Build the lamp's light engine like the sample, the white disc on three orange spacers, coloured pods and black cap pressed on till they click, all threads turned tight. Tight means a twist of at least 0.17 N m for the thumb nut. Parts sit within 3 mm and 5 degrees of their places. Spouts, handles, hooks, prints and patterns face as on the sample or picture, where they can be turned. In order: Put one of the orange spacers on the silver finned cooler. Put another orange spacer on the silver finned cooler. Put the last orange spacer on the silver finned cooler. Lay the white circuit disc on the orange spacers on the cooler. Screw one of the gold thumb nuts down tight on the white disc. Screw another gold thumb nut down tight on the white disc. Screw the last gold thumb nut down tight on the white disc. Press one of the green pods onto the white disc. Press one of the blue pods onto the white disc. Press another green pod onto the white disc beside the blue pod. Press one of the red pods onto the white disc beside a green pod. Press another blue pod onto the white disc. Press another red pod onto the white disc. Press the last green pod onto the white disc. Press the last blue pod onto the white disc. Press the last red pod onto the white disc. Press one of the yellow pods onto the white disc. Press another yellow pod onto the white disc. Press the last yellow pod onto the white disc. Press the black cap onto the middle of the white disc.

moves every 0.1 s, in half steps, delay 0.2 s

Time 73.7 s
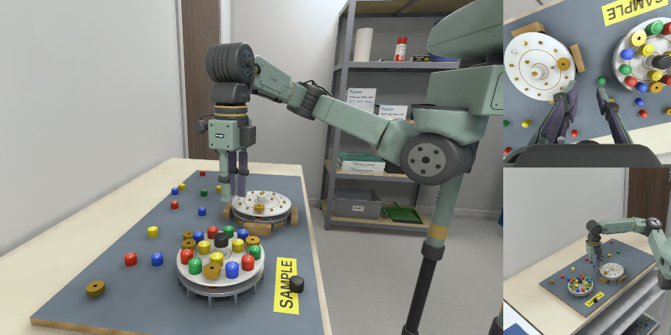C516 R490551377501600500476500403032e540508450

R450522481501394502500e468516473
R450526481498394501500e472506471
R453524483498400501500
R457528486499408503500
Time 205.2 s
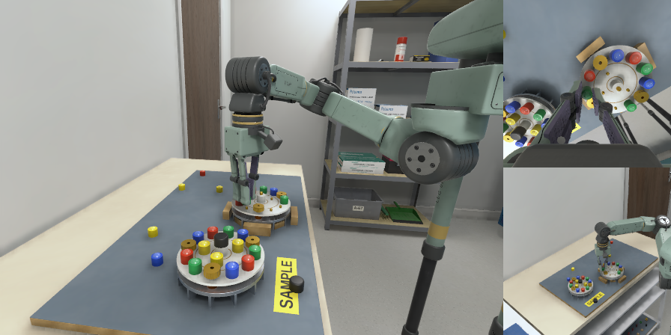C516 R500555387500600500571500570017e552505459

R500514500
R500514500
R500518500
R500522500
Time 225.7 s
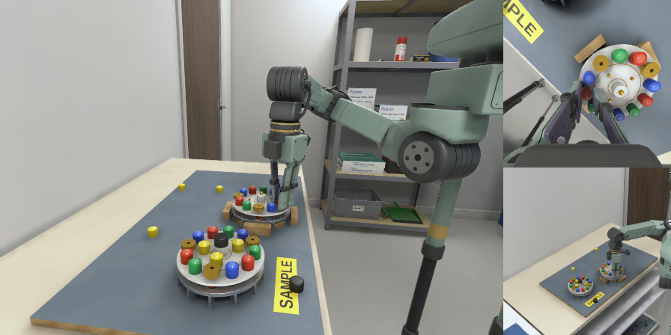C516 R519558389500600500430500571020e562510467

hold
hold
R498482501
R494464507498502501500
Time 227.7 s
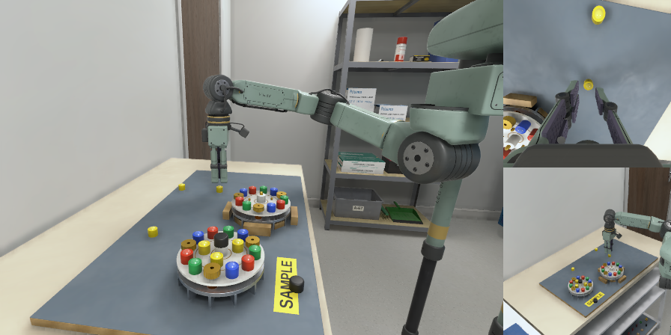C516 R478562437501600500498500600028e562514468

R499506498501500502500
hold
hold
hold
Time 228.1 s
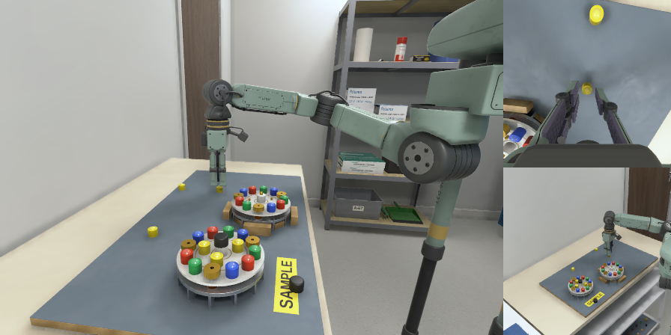C516 R478564437500600500499500600028e562515468

R502510499
R502518499
R500518500
R500512500
R500506500
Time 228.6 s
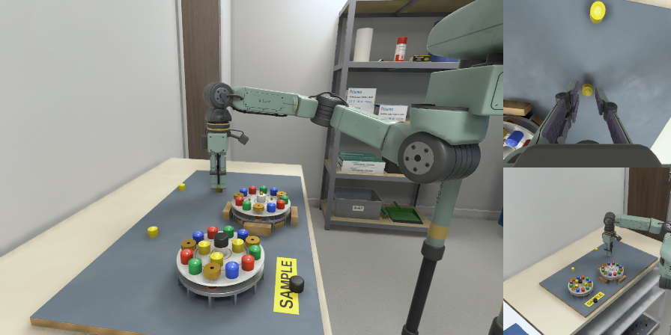C516 R478567437500600500499500600028e562516468

hold
hold
R500500500500500500472
hold
hold
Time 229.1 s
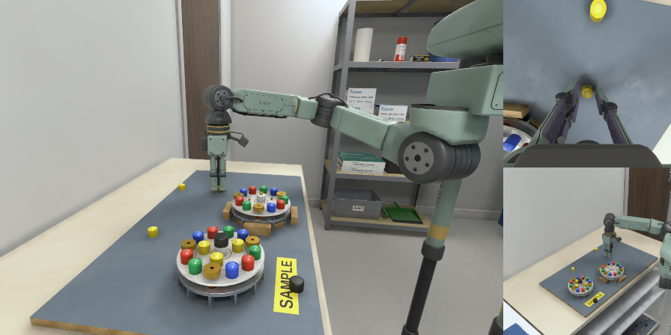C516 R478567437500600500499500600028e562516468

hold
hold
hold
hold
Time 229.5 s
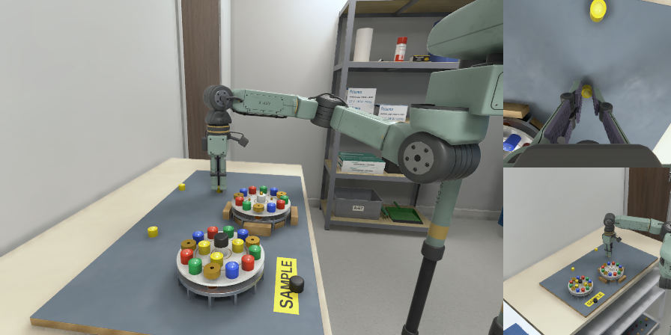C516 R478567437500600500499500600017e562516468

hold
hold
hold
R504488494500504500500
R509474485500508500500
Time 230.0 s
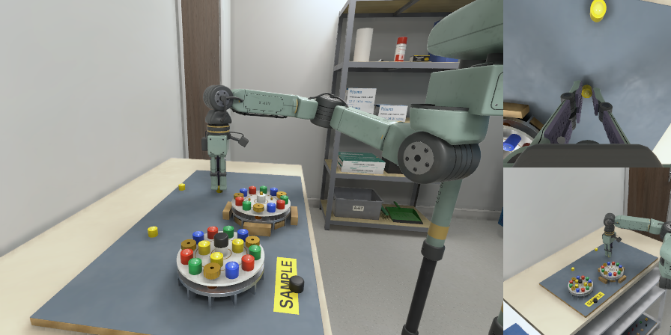C516 R478567437500600500499500600016e562516468

R521458464500518500500
R532450444500530500500
R542448431500538500500
R546452425499540498500
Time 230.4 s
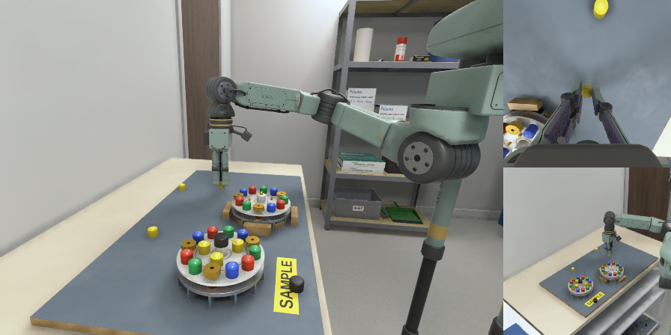C516 R482560430499600500512500599016e564511468

R548458420497542499500
R547464418497544499500
R549472419499544498500
R547484423499542498500e501456482
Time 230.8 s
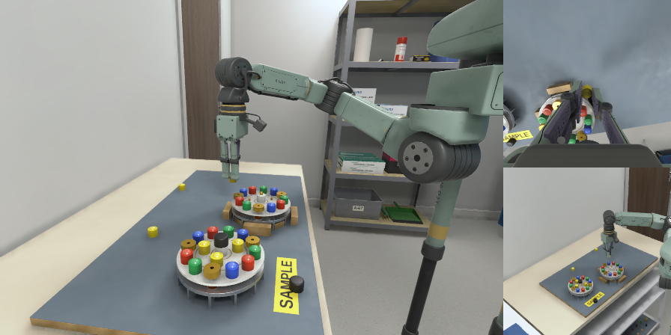C516 R493550413499600500542500591016e565502466

R535502436498534501500e499472487
R526516456498524501500e490504498
R514524476497512499500e485528506
R503524492e485532506
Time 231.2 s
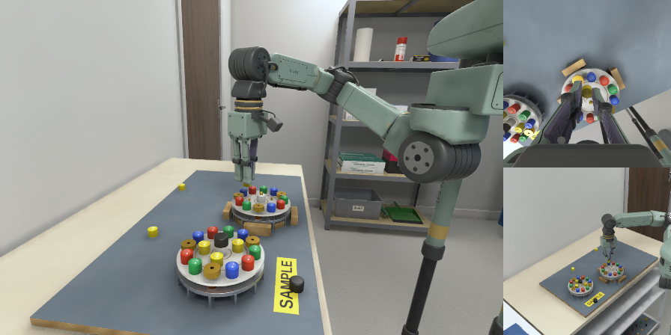C516 R501550400499600501563500577016e565497463

R500518500e493522505
R500510500
R500504500
hold
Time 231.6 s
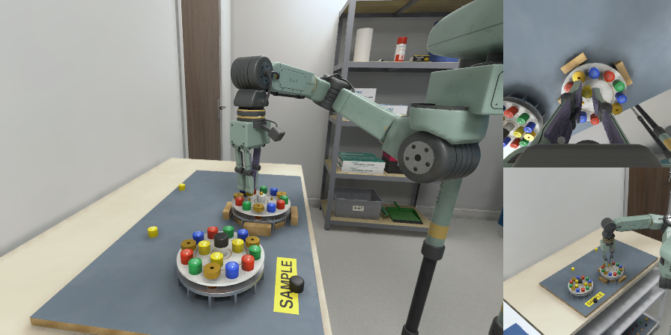C516 R501554399500600500565500576016e563502464

hold
R500508500
R500514500
R500514500
R500510500
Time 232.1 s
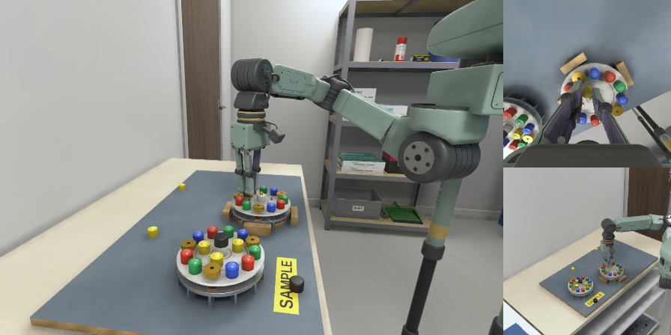C516 R501555398500600500565500576016e563503465

hold
R500502500
hold
hold
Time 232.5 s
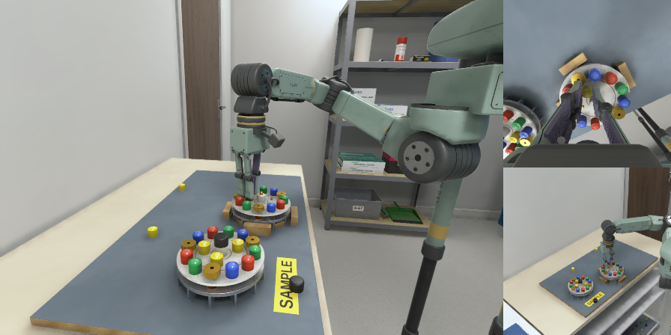C516 R501557399500600500565500576016e563503465

R500500500500500500510
R500500500500500500506
hold
hold
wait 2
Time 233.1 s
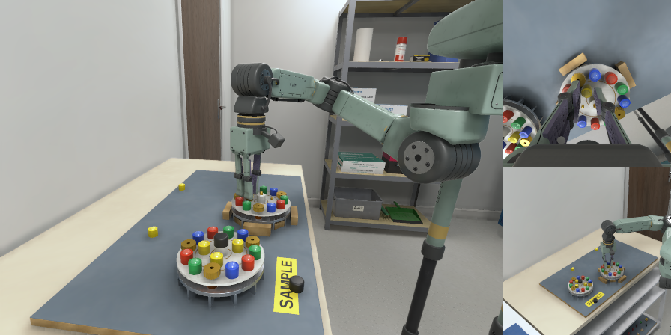C516 R501557399500600500565500576023e563503465

R500494500
R499490498
R499492498
hold
hold
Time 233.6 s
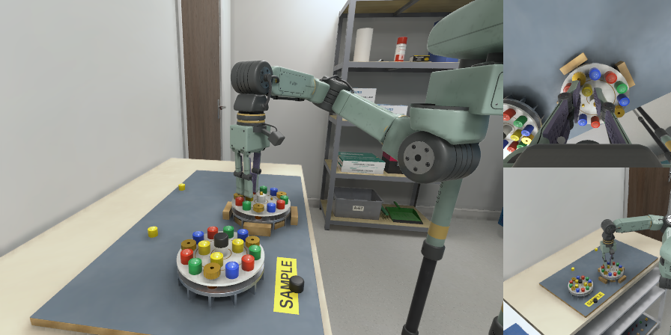C516 R501555398500600500565500576023e563503464

R500500500500500500491
hold
hold
hold
hold
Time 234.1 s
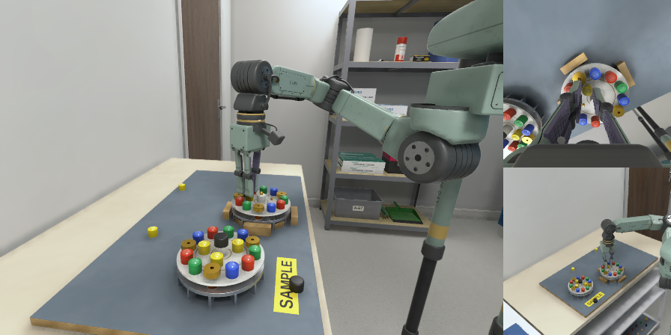C516 R501555398500600500565500576014e563503464

hold
R500504500
R500508500
R500514500
R500518500
R500526500
